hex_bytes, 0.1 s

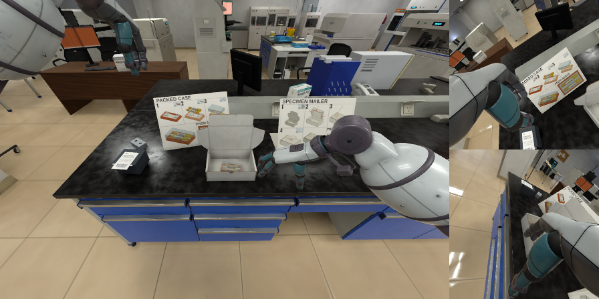R 199 452 349, -1 100 1, -90 -1 43, 118, tips 21 -12 152, 30 126 155, 6 128 154. L -278 132 544, 0 100 0, 9 0 -100, 44, tips 21 -26 153, 30 -90 155, 6 -90 154. Base. Camera 624, 0 67 75, 100 0 0

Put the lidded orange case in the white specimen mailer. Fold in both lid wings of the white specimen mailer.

800800800800800800000800800800800800800800800800800800800800800800A3180080080080080080080080080079180B7D1
